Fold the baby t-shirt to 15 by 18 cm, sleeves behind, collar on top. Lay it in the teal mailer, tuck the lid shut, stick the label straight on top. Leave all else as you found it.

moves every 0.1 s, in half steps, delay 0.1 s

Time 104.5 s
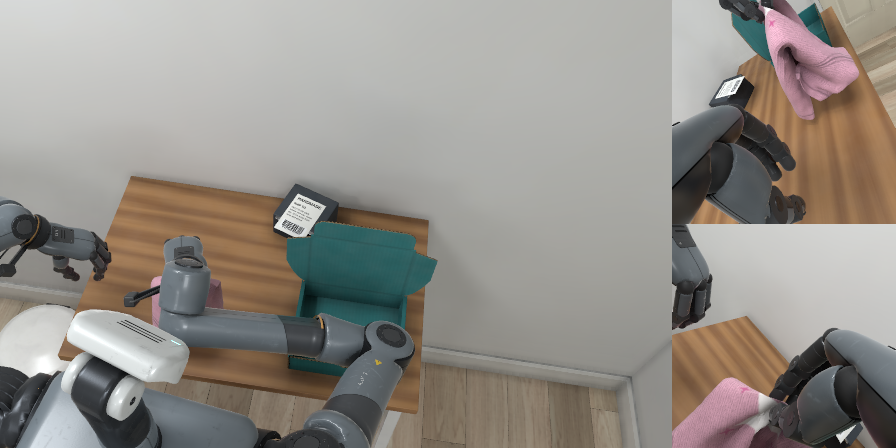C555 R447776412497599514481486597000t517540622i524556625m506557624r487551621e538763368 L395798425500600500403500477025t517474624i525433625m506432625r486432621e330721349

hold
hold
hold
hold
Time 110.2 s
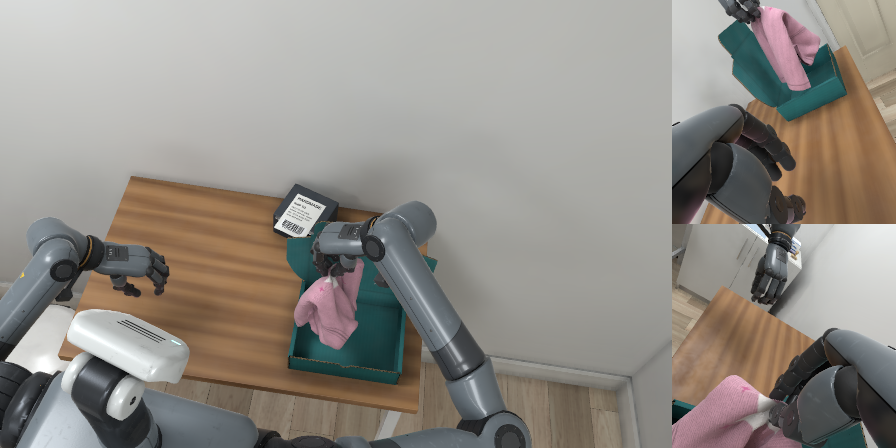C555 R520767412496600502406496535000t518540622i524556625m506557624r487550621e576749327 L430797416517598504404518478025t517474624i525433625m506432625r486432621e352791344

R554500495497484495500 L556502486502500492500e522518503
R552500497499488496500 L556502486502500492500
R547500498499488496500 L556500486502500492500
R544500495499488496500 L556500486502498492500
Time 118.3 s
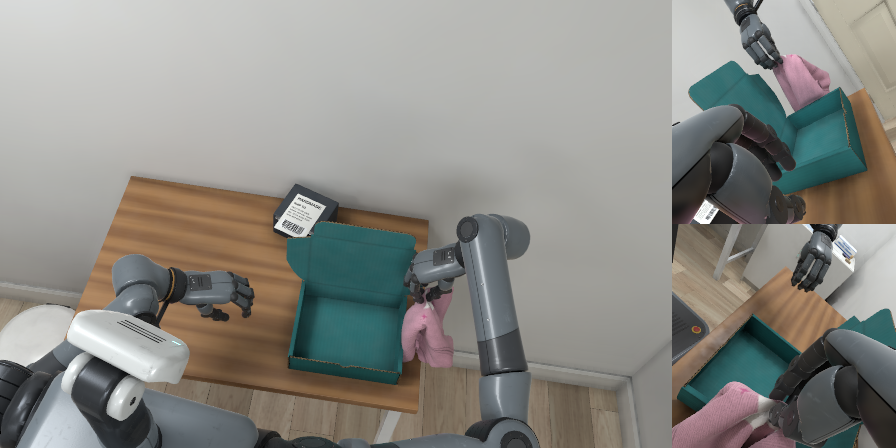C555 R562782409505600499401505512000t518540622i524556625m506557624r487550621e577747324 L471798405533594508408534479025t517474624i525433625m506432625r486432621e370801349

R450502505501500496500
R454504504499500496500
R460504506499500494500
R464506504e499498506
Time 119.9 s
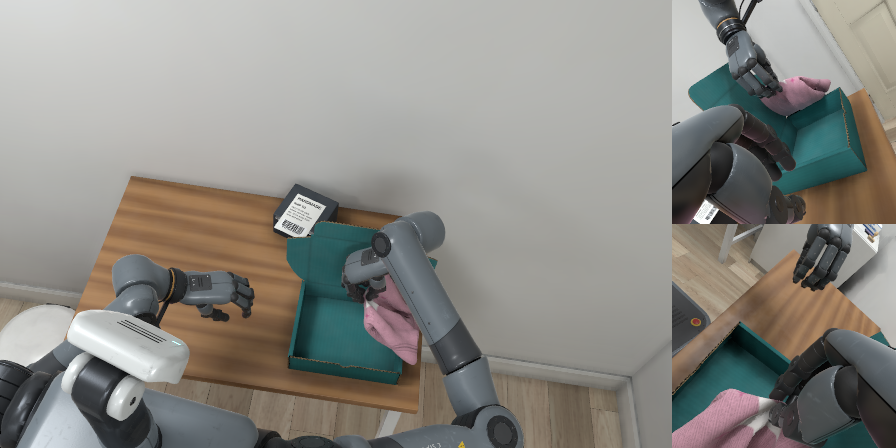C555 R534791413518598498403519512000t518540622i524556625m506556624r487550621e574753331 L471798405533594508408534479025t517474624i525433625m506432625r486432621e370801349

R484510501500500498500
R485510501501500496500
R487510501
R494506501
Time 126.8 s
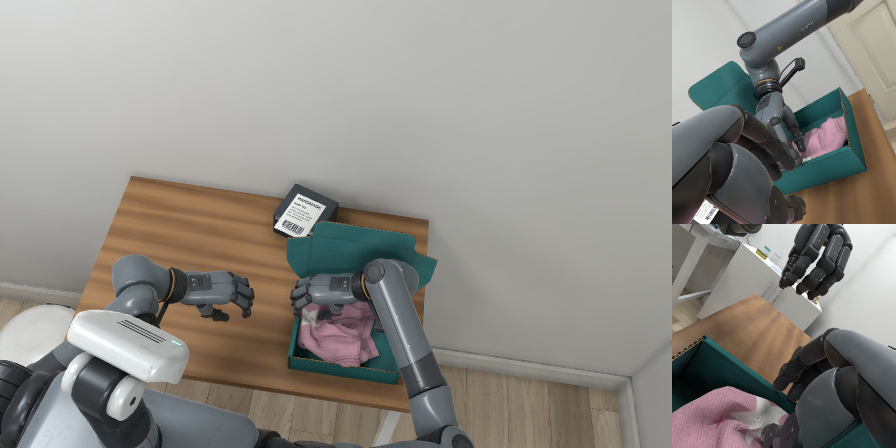C555 R509819417469595504406469512033t517522623i526572625m506572624r485572621e563777329 L471798405533594508408534479025t517474624i525433625m506432625r486432621e370801349

R500478500499500496500
R500472500499502494500
R500468498500502492500
R502464498500504492500
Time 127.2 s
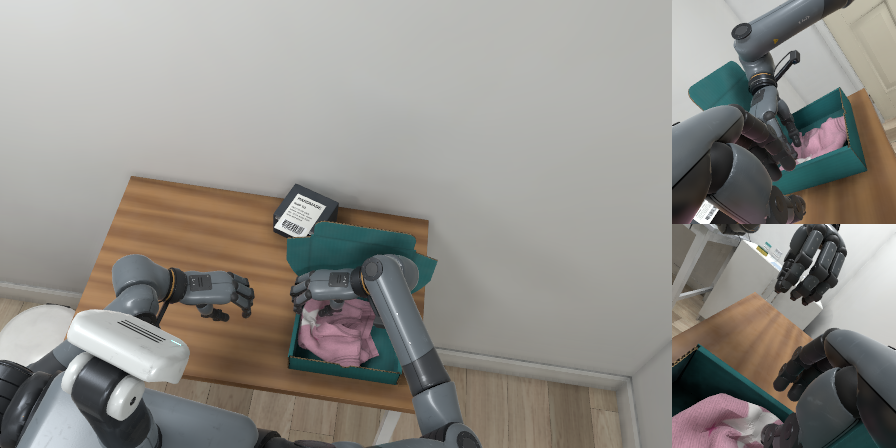C555 R509814417473596504405473513033t517522623i526572625m506572624r485572621e565774330 L471798405533594508408534479025t517474624i525433625m506432625r486432621e370801349

R507464497498506491500
R507464497498506489500
R509464498498506489500
R511466496498508489500
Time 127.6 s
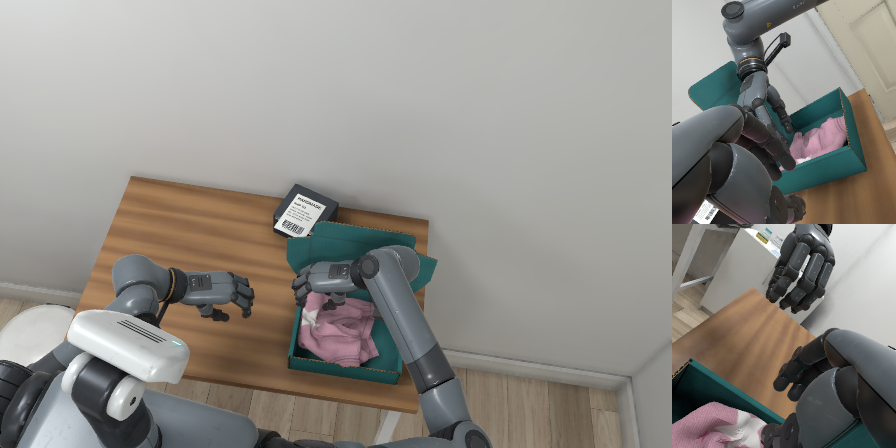C555 R511805417481598504403481518033t517522623i526572625m506572624r485572621e568769329 L471798405533594508408534479025t517474624i525433625m506432625r486432621e370801349

R515468495497512487500
R524468495497516487500
R530468494497518487500
R537470492495522485500
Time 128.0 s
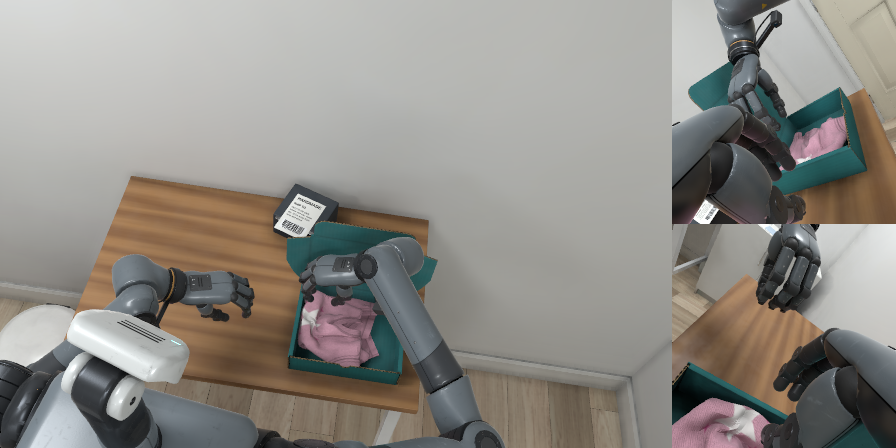C555 R516799416490599503404490527033t517522623i526572625m506572624r485572621e571765327 L471798405533594508408534479025t517474624i525433625m506432625r486432621e370801349

R543472491495524487500
R547474492495526487500
R551476493493528486500
R553478491492530488500
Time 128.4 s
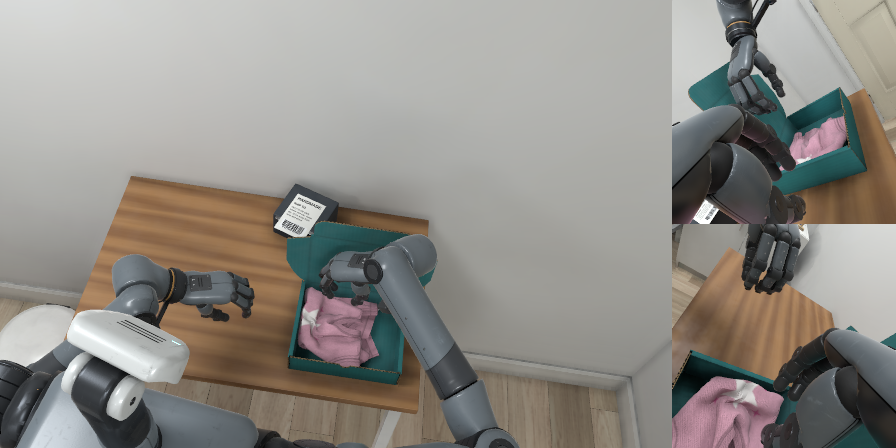C555 R527792413503600499412503548033t517522623i526572625m506572624r485572621e576756321 L471798405533594508408534479025t517474624i525433625m506432625r486432621e370801349

R553482491492530488500
R553486491492528488500
R549486492494526490500
R544490493493524492500e507472485
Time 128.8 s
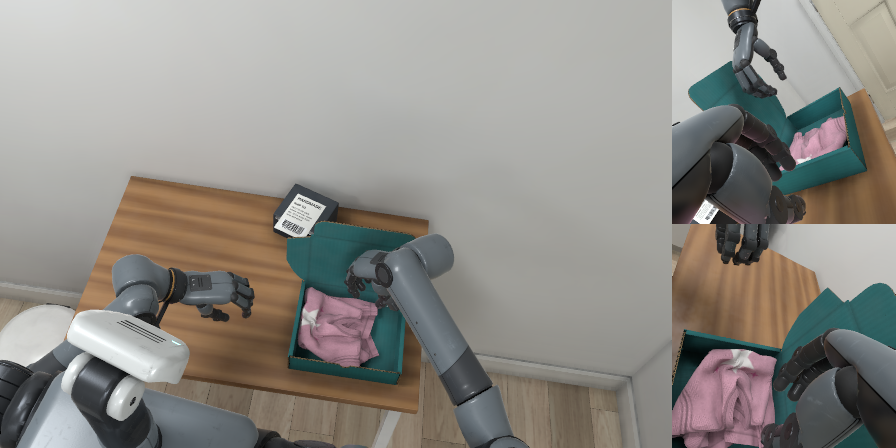C555 R539789411510599492425513565033t517522623i526572625m506572624r485572621e578750316 L471798405533594508408534479025t517474624i525433625m506432625r486432621e370801349

R538492494493520492500
R523494497497512495500
hold
hold
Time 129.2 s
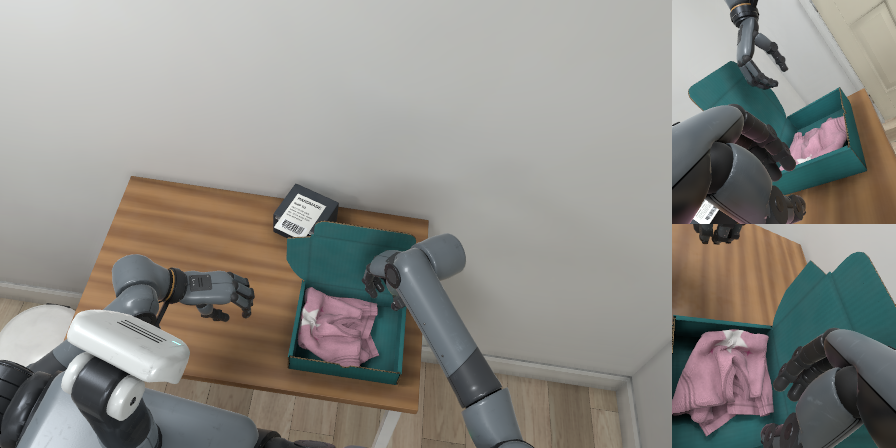C555 R545788410512599488433517572033t517522623i526572625m506572624r485572621e579747315 L471798405533594508408534479025t517474624i525433625m506432625r486432621e370801349

hold
Rt500499500i500502500m500499500
Rt500492501i501510502m500491496r500495498
Rt500479502i502522502m500479480r501482487
Rt500471499i502525500m500474462r502470468
Rt500476498i502523497m500481461r501474455
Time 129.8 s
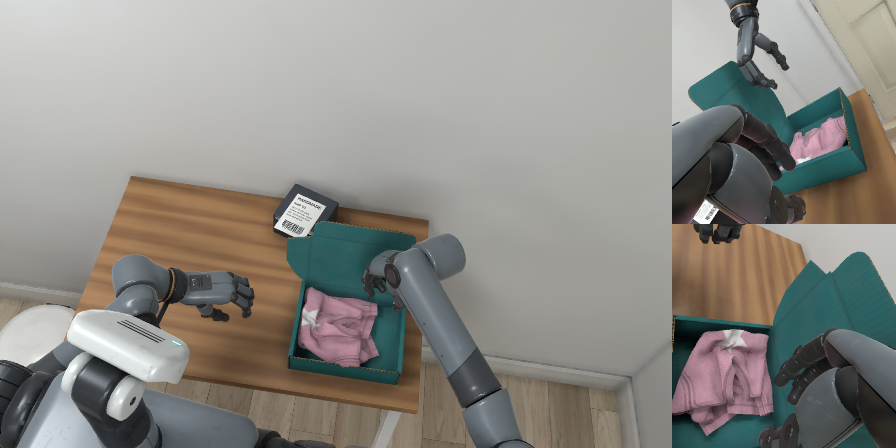C555 R545788410512599488433517572042t517514625i527582627m506562618r486565617e579747315 L471798405533594508408534479025t517474624i525433625m506432625r486432621e370801349

Rt500484497m500493475r500488461
Rm500499487r500497481
Rm500500494r500499494
Rm500500496r500500497
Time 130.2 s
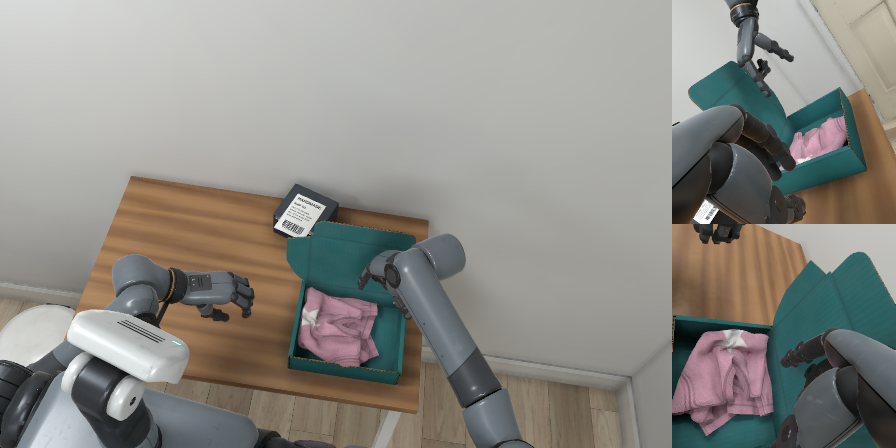C555 R545788410512599488433517572069t517489622i529605624m506544579r487540570e579747315 L471798405533594508408534479025t517474624i525433625m506432625r486432621e370801349

R498504500500504500500t500510501i499491501
R499512496500510500500t500516501i498486501
R497518493500516502500t500516501i498486501
R496522491502520502500t500513500i499488500
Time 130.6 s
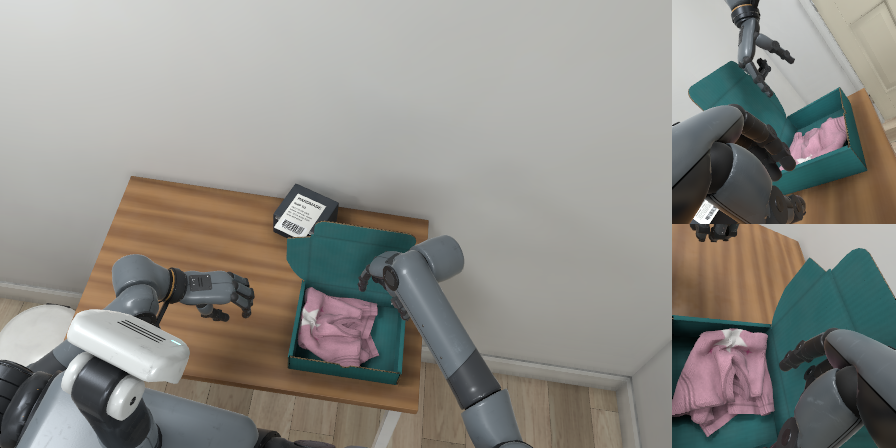C555 R544789410511599487436517575052t517500623i528594625m506544575r487540567e579747313 L471798405533594508408534479025t517474624i525433625m506432625r486432621e370801349

R494526490502522500500t500513500i499488500
R494528489502526500500t500514500i499489500
R494532489504528501500t500506500i499489500
R494534489504530501500t500502500i499495500
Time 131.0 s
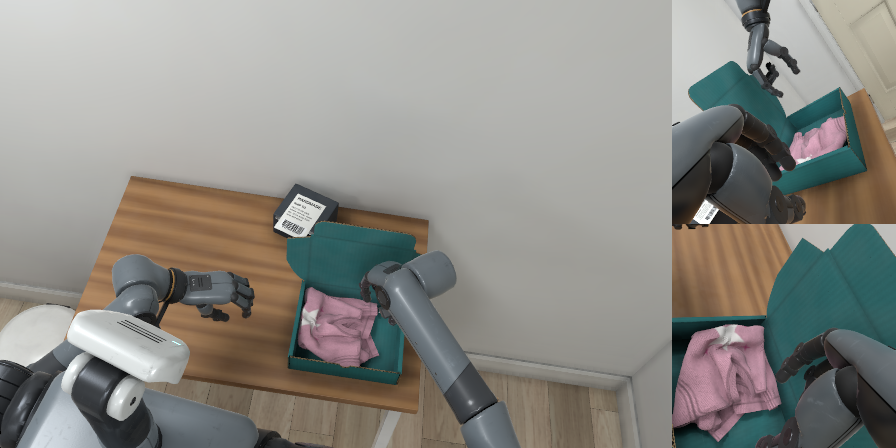C555 R543794408508599487449516585032t517513623i527581625m506544575r487540567e579747309 L471798405533594508408534479025t517474624i525433625m506432625r486432621e370801349

R495534487503530503500t500501500i499496500
R495534487503530503500
R495536487502530500500t500503500
R492536488502530500500i499495499r500500499
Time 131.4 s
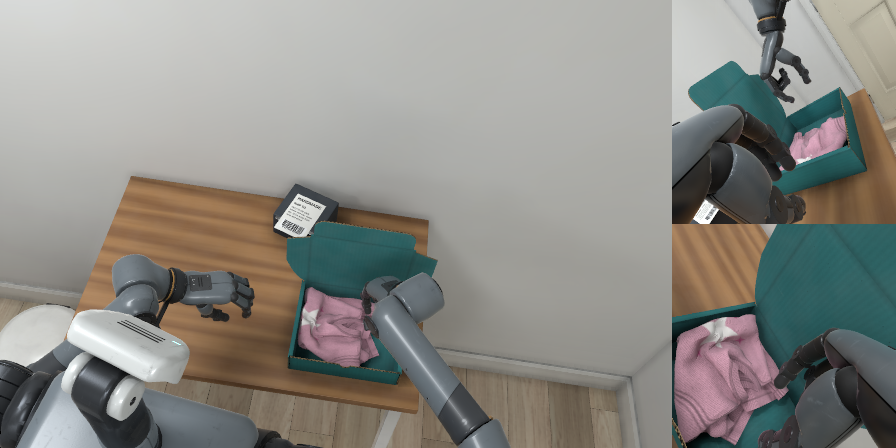C555 R542802405504599488470513594026t517517623i526575625m506544575r487540567e579748304 L471798405533594508408534479025t517474624i525433625m506432625r486432621e370801349

R492534488504530501500i500499500
R494532489504528499500i500501500
R494530489502526498500
R494528489502526500500i500501500
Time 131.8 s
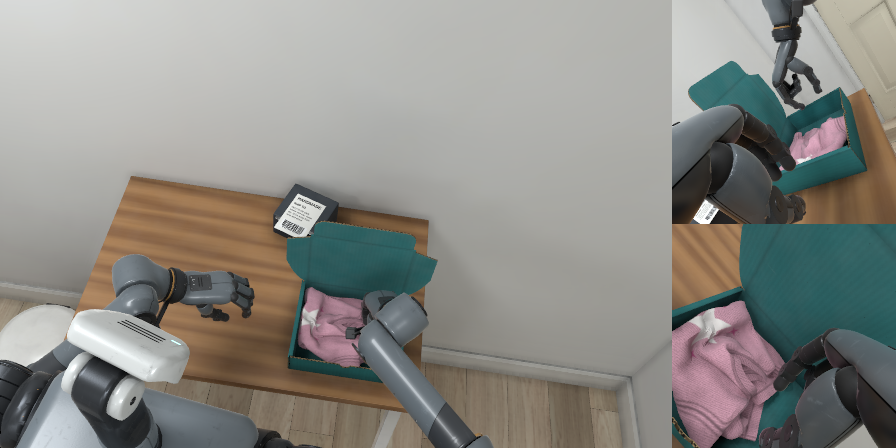C555 R540810402501599490494510599023t517519624i526573625m506544575r487540566e577755299 L471798405533594508408534479025t517474624i525433625m506432625r486432621e370801349

R494524490502522500500
R496522491502518498500
R497516493502514498500
R498508498
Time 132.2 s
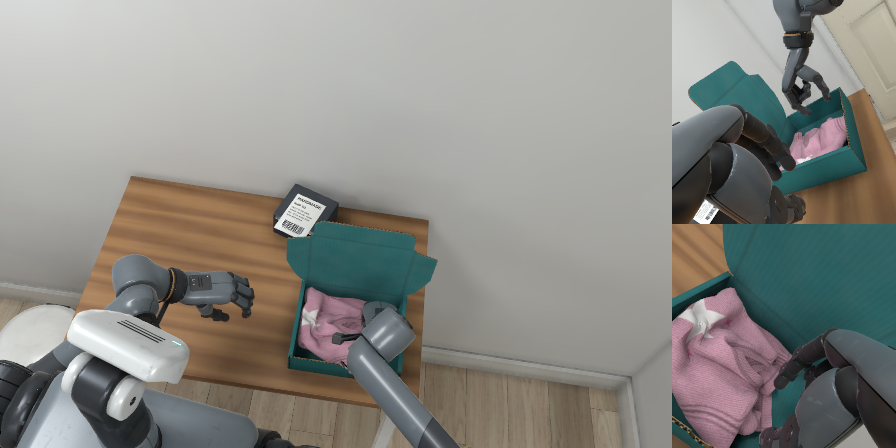C555 R539815400499600491509509599024t517519624i526574625m506544575r487540566e575759298 L471798405533594508408534479025t517474624i525433625m506432625r486432621e370801349

hold
hold
hold
R502508500500508500500t500501500i500498500
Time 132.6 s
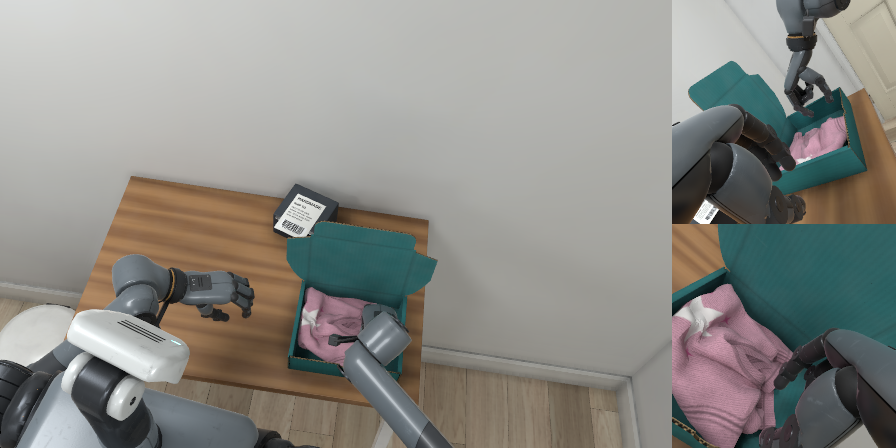C555 R539816400499600491512509599024t517519624i526574625m506544575r487540566e575760298 L471798405533594508408534479025t517474624i525433625m506432625r486432621e370801349

R502516500502514500500t500505499i499494499m500500499
R502524500502518500500t500502500i500498500m500500501
R504526501502518500500t501504500i500496500m500500499
R504528501502514500500t500500501i500501500m500500501
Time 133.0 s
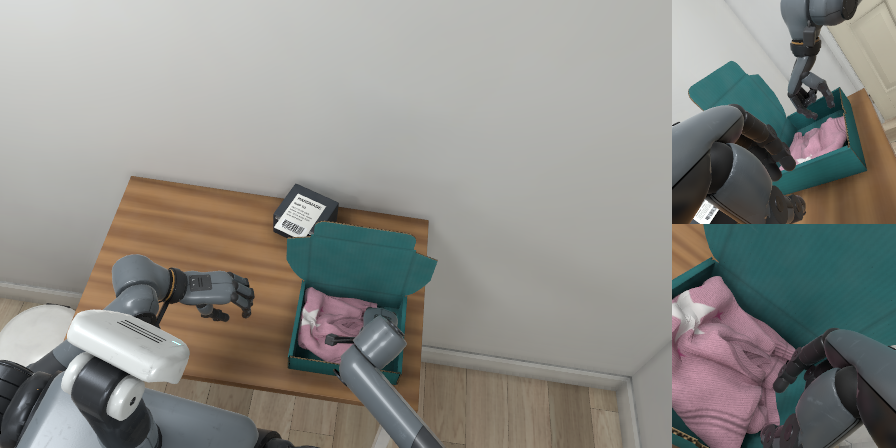C555 R539820400498600493523508597019t517522623i526570625m506544575r487540566e573764297 L471798405533594508408534479025t517474624i525433625m506432625r486432621e370801349

R502530500502508498500i500501500
R500528500502504498500
R498526498502502498500
R498522498
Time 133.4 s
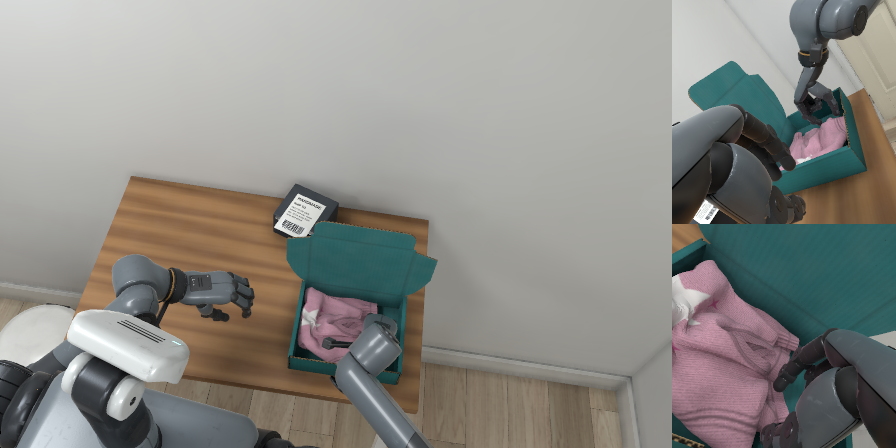C555 R540827400499600494528506596019t517522624i526571625m506544575r487540566e570770297 L471798405533594508408534479025t517474624i525433625m506432625r486432621e370801349

R500516500e498504500
R500508500e500500502
Re500498500
R500500500
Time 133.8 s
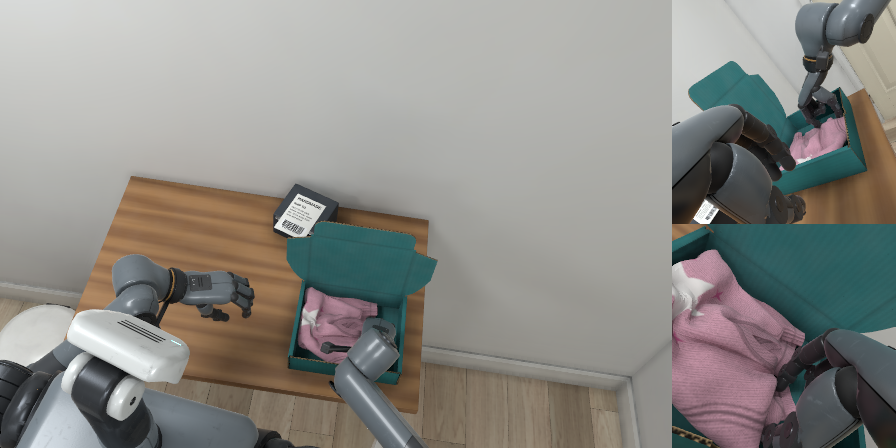C555 R540829400499600495529506596019t517522624i526571625m506544575r487540566e570770296 L471798405533594508408534479025t517474624i525433625m506432625r486432621e370801349

hold
Rt500504499i500498500
R500500500502502500500t500507499i500496500
Rt500506500i500495500
R500500500504500499500i500495500
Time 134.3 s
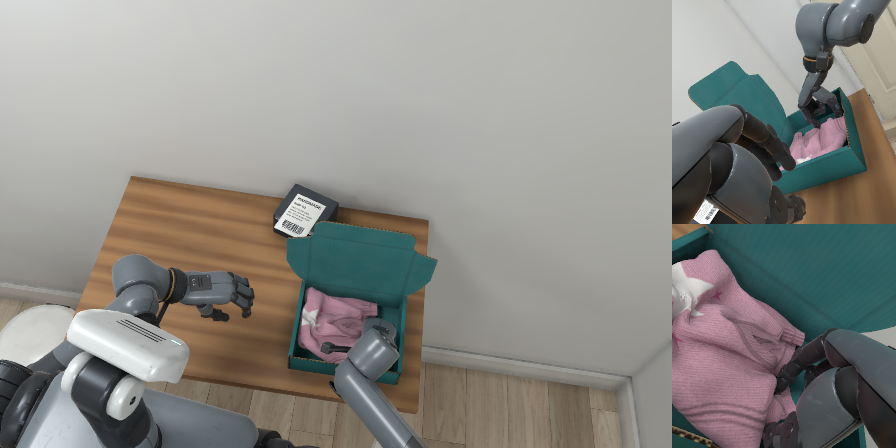C555 R540830400498600495529505595014t517526623i525568625m506544575r487540566e570770296 L471798405533594508408534479025t517474624i525433625m506432625r486432621e370801349

Rt500503500i500495500
R500500498504500499500t500504500i500495500
R500500500504500499500t500505500i500495500
R498502500502500498500i500495500
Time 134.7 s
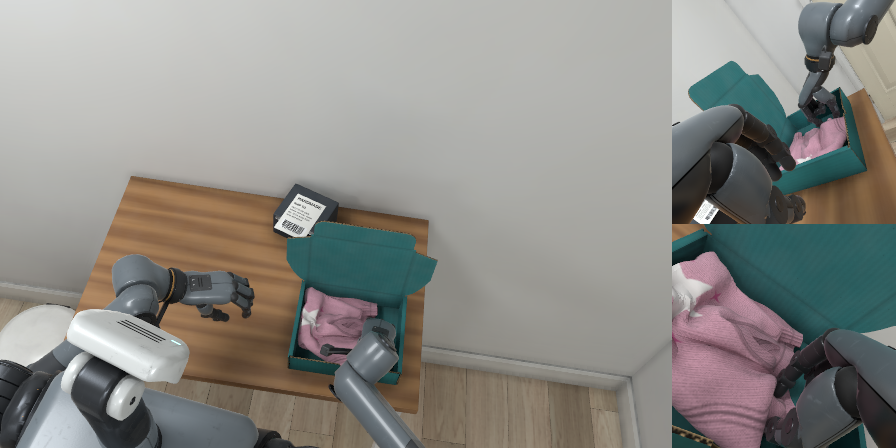C555 R540830400499600498529502596007t517530624i525563625m506544575r487540566e569771295 L471798405533594508408534479025t517474624i525433625m506432625r486432621e370801349

R498502500502500498500t500505500i500495500
Rt500505500i500495500
Rt500505500i500495500
Rt500505500i500494500
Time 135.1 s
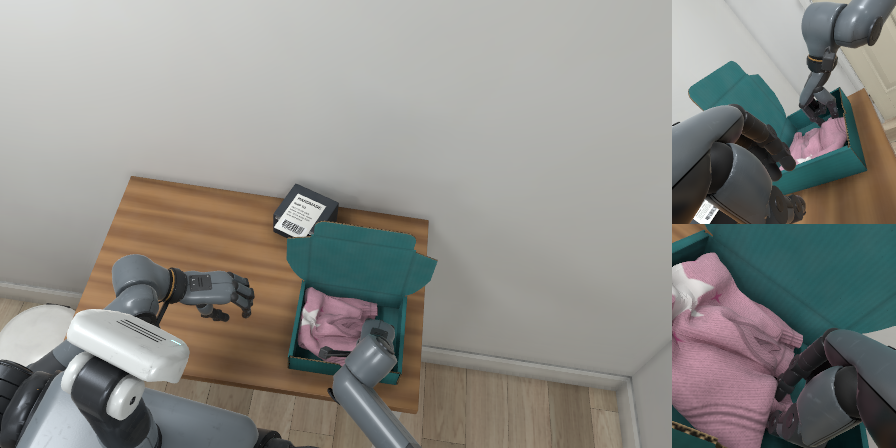C555 R539830400500600500529500596000t517535624i524557625m506544575r487540566e569771294 L471798405533594508408534479025t517474624i525433625m506432625r486432621e370801349

Rt500506500i499494500
Rt500506500i499493499
R502498500t500507499i499492497
R501496504t500508499i499494498
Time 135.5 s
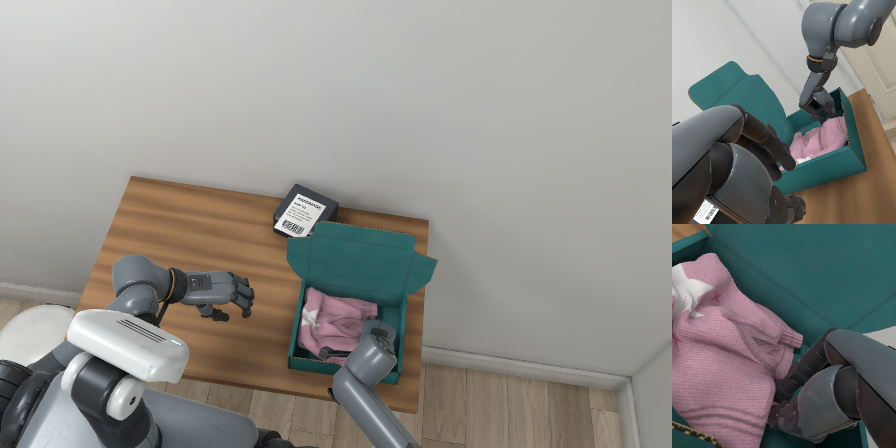C555 R540830400500600500529500596000t516538625i524554626m506544575r487540566e569771294 L471798405533594508408534479025t517474624i525433625m506432625r486432621e370801349

R502494509t502515495i499485494m500500498r500500499
R502494511t504525489i498475488m500500497r500500497
R503496513t505532484i497467482
R503498515m500500497r500500497
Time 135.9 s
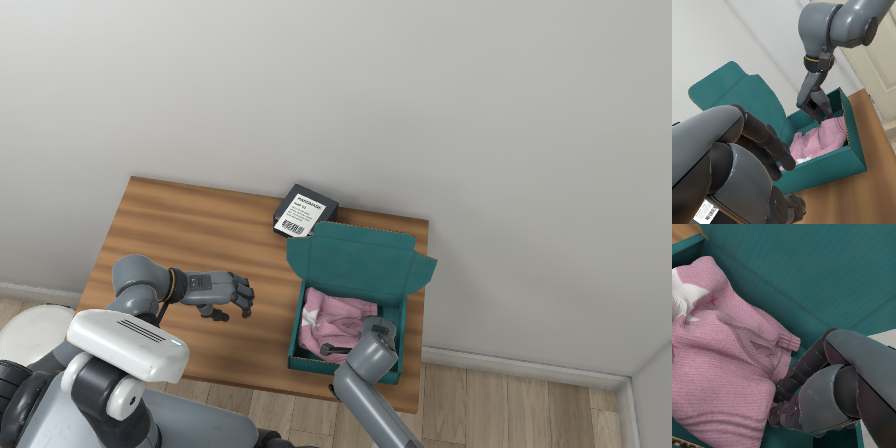C555 R540829402500600500529500596000t515539625i524553626m506544574r487540565e569771296 L471798405533594508408534479025t517474624i525433625m506432625r486432621e370801349

R502498519t507530486m500500497r500500497
R502496521502500500500t510526488i498473484m500500497
R502498519504500499500i499485490m500500497r500500497
R502500519t509518492m500500497r500500497
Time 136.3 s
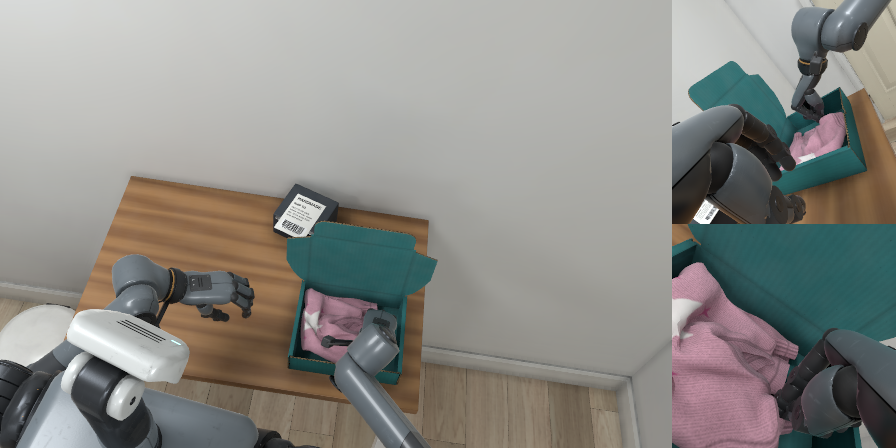C555 R541828407500600501529499596000t511552619i522535618m506546571r487540561e569773299 L471798405533594508408534479025t517474624i525433625m506432625r486432621e370801349

R501500516502500498500
R501500515502500498500m500500497r500501498
R502500511m500500497
R501500504502500500500r500501499
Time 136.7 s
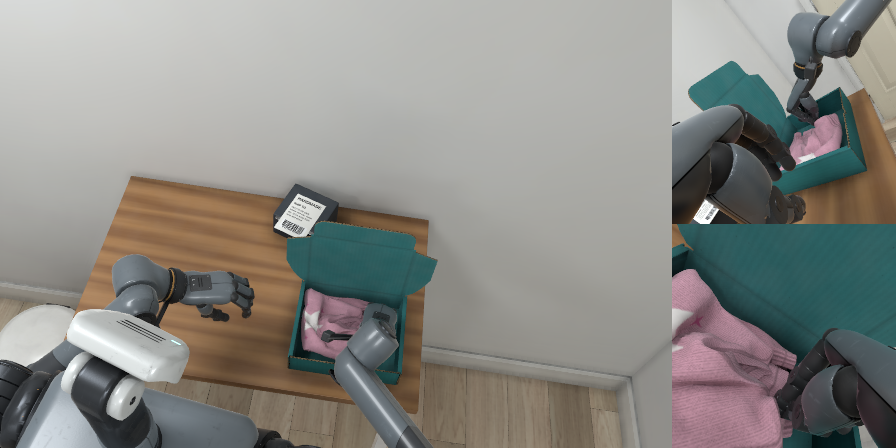C555 R541828410501600502529497596000t511552619i523535618m506547569r487541558e568774302 L471798405533594508408534479025t517474624i525433625m506432625r486432621e370801349

Rr500501499
Rr500501499
Rm500499498r500501499
R499498504r500501499
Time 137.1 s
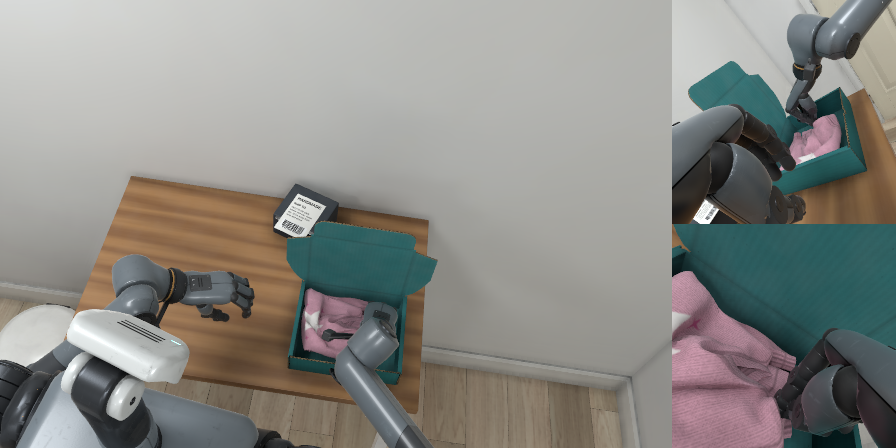C555 R541828410501600503529497596000t511553619i523535618m506548569r487542557e568774301 L471798405533594508408534479025t517474624i525433625m506432625r486432621e370801349

R500498508502500498500
R501500513504500499500
R503500515504500499500
R504498517504500499500
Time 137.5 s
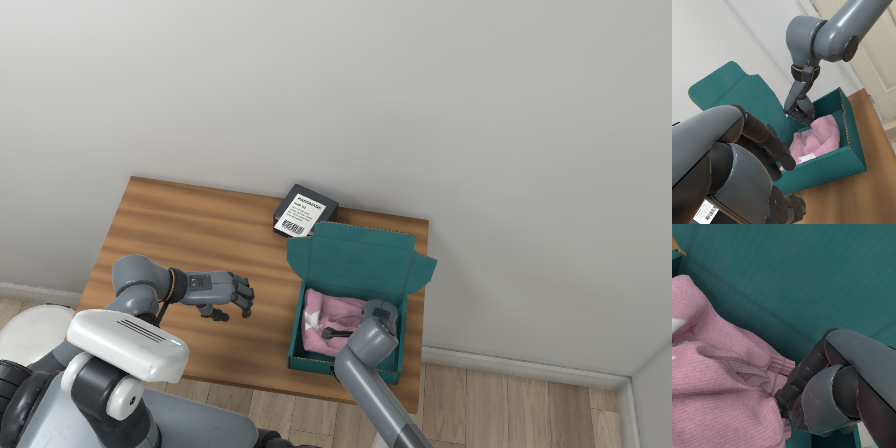C555 R541828413502600505529495595000t511553619i523535618m506548568r486543556e568775302 L471798405533594508408534479025t517474624i525433625m506432625r486432621e370801349

R504496519506500499500
R504496521506500499500
R504498519505500497500
R502500519505500497500
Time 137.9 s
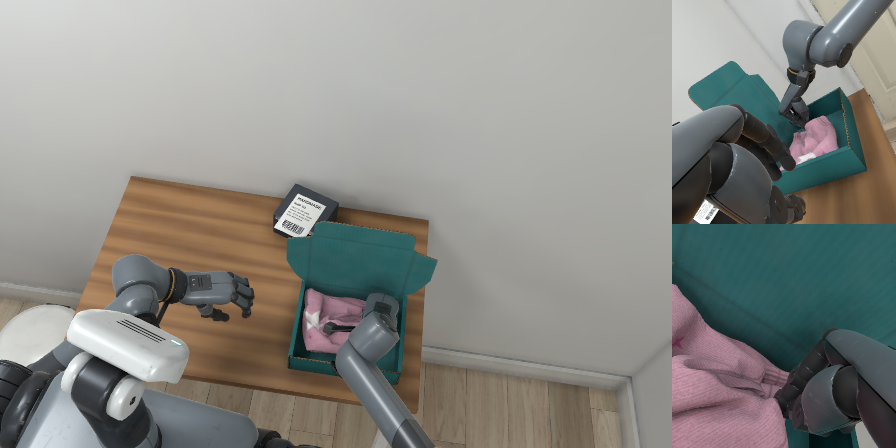C555 R542827418503600509529490595000t511553619i523535618m506548568r486543556e567777305 L471798405533594508408534479025t517474624i525433625m506432625r486432621e370801349

R502498519506500499500
R502498517504500499500
R503498513504500499500e502498509
R502498509
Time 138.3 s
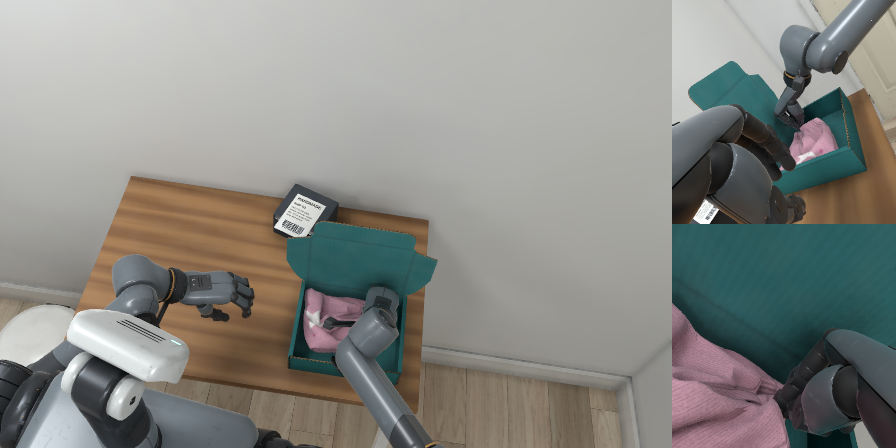C555 R543827421504599513529487595000t511553619i523535618m506548568r486543556e566778307 L471798405533594508408534479025t517474624i525433625m506432625r486432621e370801349

R501500504
hold
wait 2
Lt504498500i500495501m500499500
Lt527487498i502478501m500488503r500495501
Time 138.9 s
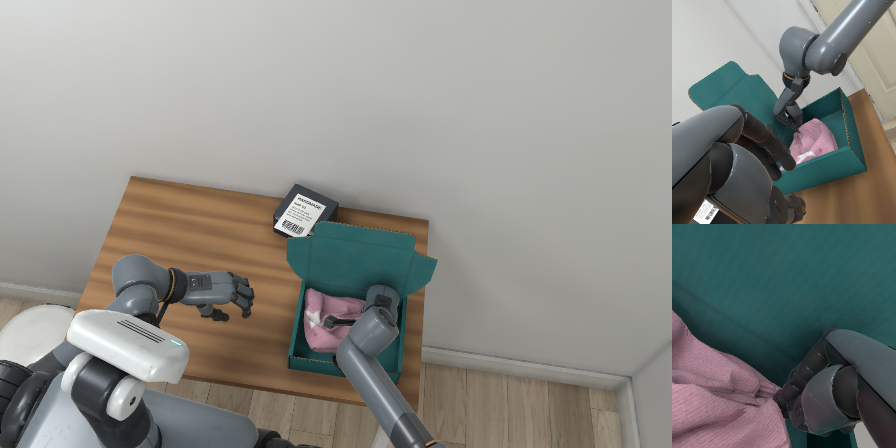C555 R543827422504599513529486595000t511553619i523535618m506548568r486543556e566778307 L471798405533594508408534479025t517474624i525433625m506432625r486432621e370801349

Lt546467486i505448491m500456502r498473502
Lt547450470i506440479m500438493r495446493
Lt522441457i505452474m500432475r494435478
Lt496452463i503473480r495455478
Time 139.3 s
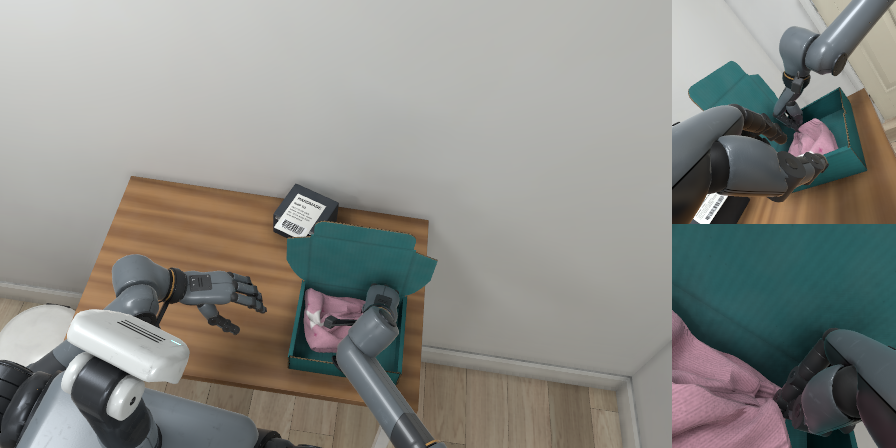C555 R543827422504599513529486595000t511553619i523535618m506548568r486543556e566778307 L471798405533594508408534479041t563446612i530385619m506392628r483405624e370801349

Lt487472479i501488489
Lt495493495i500497497m500496496
Lt496503505i499508507m500519513r501508507
Lt492511513i498513512m500575519r505553519
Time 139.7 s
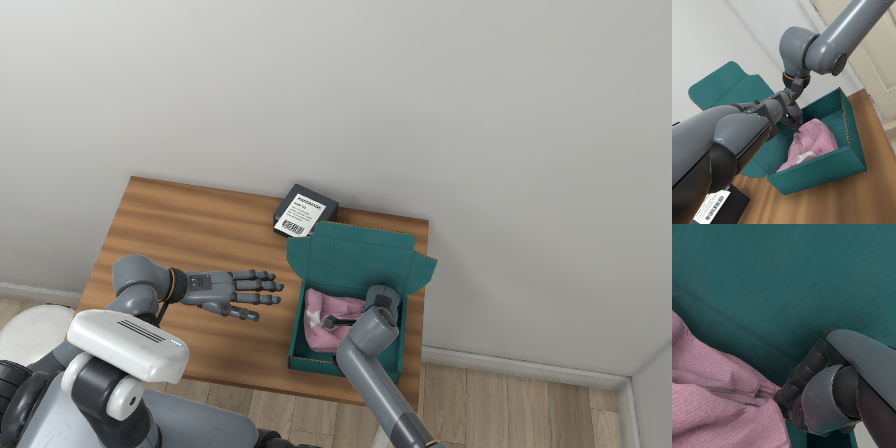C555 R543827422504599513529486595000t511553619i523535618m506548568r486543556e566778307 L471798405533594508408534479029t563401577i533361601m506350605r479361602e370801349

Lt482516515i498518513m500605483r508594494
Lt476515512i498519511m500585449r507588454
Lt482511506i498516508m500539447r503548440
Lt489507502i499508503
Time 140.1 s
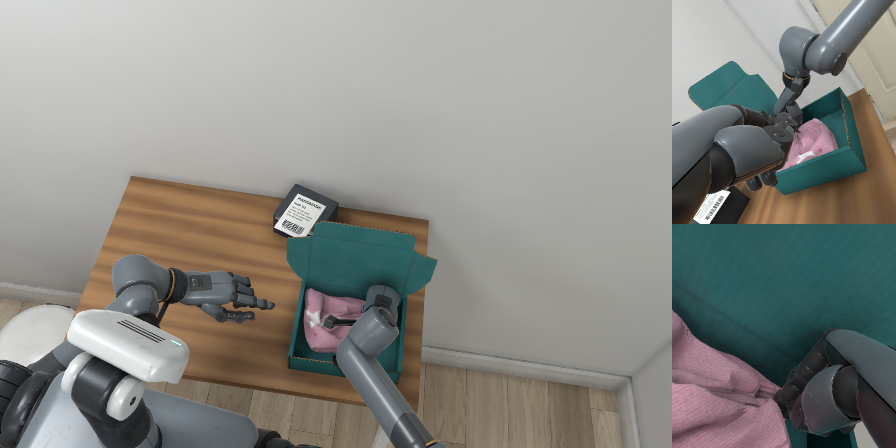C555 R543827422504599513529486595000t511553619i523535618m506548568r486543556e566778307 L471798405533594508408534479000t542417593i530385620m506459584r487460585e370801349

Lt496505501i500502500m500501493
Lt499502498i500498498m500499494r500500496
R500500498500494498500 L502500500t499501499i500497498
R499500496503484497500 L504500501500500502500t500500501i500496497
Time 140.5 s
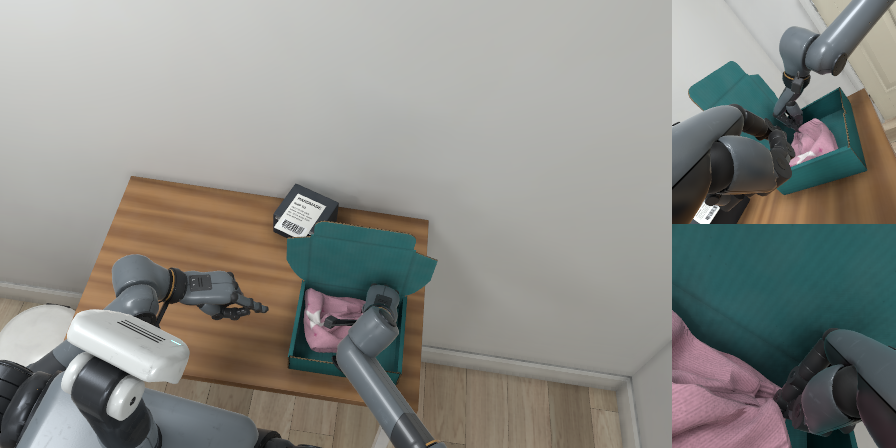C555 R543827422504599513528486595000t511553619i523535618m506548568r486543556e567777307 L471798405533594508408534479000t536422594i529394623m506460567r487462560e370801349

R499500494503476495500 L506500501499500504500t500500501i500496497
R500500492503474495500 L508498502i500496497
R500500492503476495500 L508498502499502504500i500496497
R499500494503476495500 L508500502499502504500i500496497
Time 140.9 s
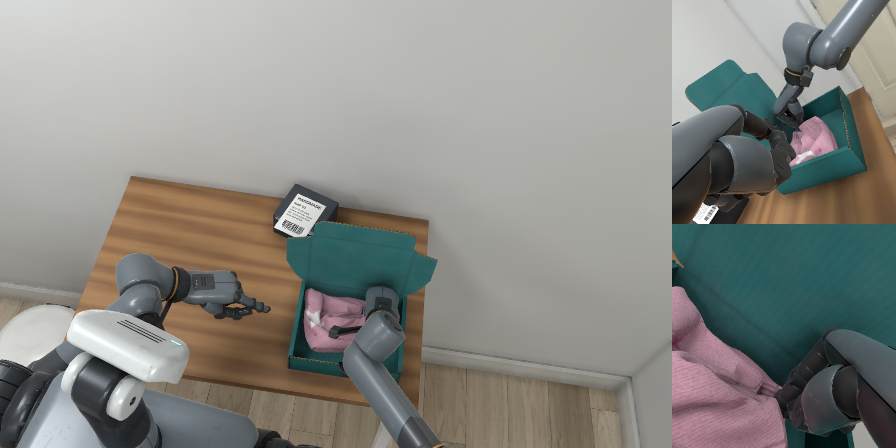C555 R543827421506598517511483598000t511553619i523535618m506548568r486543556e569773304 L472798406531595507408532479000t536423595i529394623m506460565r487462559e372801352

R499500496503474497500 L510500502499502504500i500496497
R499500496503474497500 L512500503499502504500i500496497
R501500496503476497500 L514500503499502506500i500496497
R501500496503476497500 L516500503499500506500i500496497
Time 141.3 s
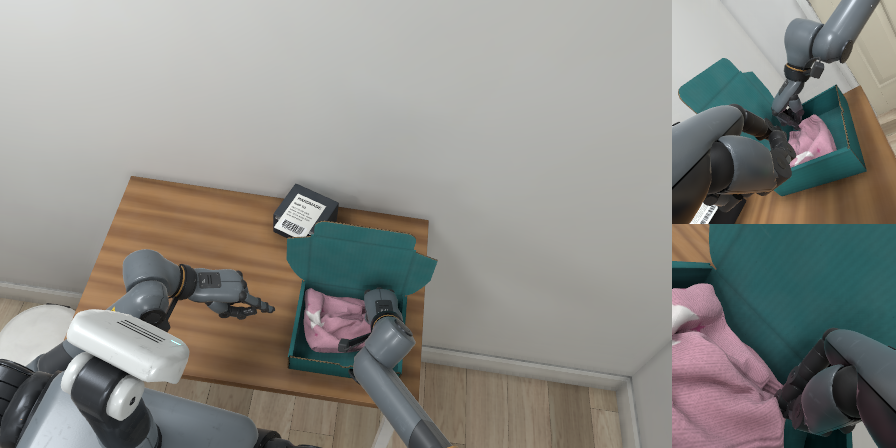C555 R543827420506598520491481598000t511553619i523535618m506548568r486543556e573767303 L475798406528596506406529480000t536423595i529394623m506460565r487462559e374800356

R501500496502474498500 L518498504499502504500i500496497
R499500496500474498500 L518500504499502506500i500496497
R498498498500474498500 L520500504499502506500i500496497
R500500498500474498500 L520500504499502506500i500496497
